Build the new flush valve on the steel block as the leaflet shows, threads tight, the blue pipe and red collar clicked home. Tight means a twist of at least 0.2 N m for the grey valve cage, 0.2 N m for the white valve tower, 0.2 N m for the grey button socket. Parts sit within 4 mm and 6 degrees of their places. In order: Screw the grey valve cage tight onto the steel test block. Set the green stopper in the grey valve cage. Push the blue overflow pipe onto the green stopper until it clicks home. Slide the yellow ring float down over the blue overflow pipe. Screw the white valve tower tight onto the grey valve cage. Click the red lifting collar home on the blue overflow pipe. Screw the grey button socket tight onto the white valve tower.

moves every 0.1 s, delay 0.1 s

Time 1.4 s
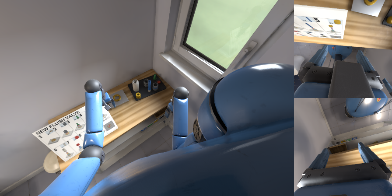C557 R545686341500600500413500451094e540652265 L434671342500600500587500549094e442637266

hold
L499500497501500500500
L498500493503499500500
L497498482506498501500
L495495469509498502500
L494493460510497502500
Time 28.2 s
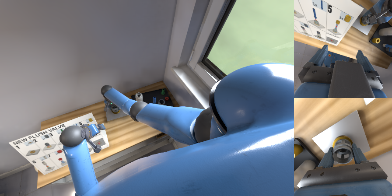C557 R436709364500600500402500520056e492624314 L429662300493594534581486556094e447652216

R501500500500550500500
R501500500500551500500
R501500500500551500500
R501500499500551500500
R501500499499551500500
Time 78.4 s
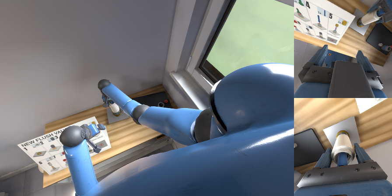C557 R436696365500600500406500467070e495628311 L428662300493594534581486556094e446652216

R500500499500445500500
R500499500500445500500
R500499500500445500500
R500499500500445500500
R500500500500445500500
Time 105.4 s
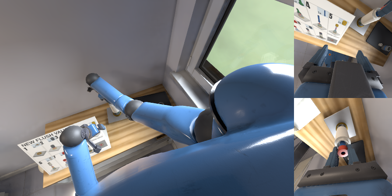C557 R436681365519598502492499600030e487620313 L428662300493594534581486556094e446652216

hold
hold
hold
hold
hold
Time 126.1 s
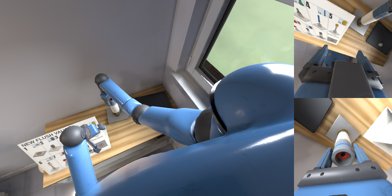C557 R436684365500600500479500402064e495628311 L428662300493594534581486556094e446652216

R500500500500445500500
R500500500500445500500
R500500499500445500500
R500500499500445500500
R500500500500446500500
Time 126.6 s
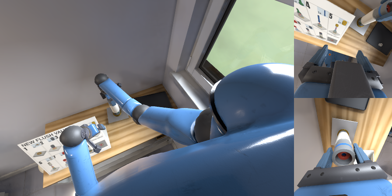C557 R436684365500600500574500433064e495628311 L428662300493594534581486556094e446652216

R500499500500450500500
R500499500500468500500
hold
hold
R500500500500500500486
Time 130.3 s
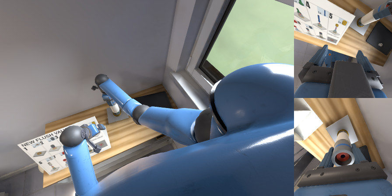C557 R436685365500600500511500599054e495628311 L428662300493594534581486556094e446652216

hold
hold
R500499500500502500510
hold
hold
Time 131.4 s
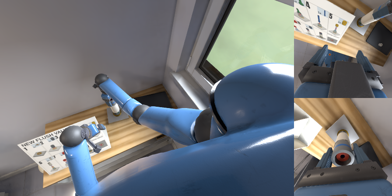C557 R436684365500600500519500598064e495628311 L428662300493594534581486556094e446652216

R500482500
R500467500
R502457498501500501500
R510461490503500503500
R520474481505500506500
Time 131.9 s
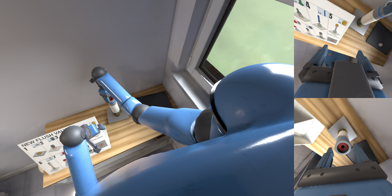C557 R437667363497600502519498598064e496629310 L429662300493594534581486556094e447652216

R528492475506500507500
R531505473506500507500
R525509478505500505500
R516507486503500503500
R508504493502500502500
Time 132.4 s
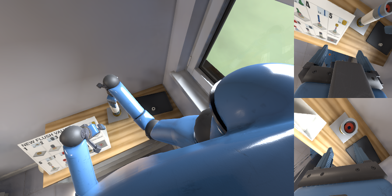C557 R450667352486598513520490598064e511643296 L428662300493594534581486556094e446652216

R504503497
hold
hold
hold
hold
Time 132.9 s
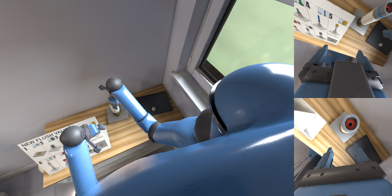C557 R451668351486598513520490597064e513644294 L428662300493594534581486556094e447652216

hold
hold
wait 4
R500499499
hold
hold
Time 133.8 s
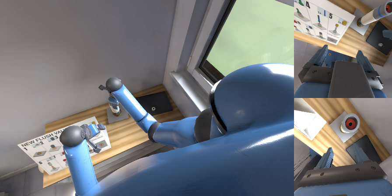C557 R451668351486598513520490597064e513644294 L428662300493594534581486556094e446652216

hold
hold
hold
hold
hold
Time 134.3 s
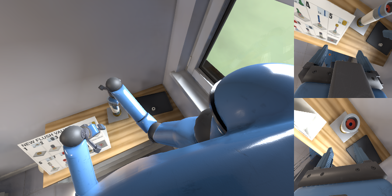C557 R451668351486598513520490597064e513644294 L428662300493594534581486556094e446652216

done
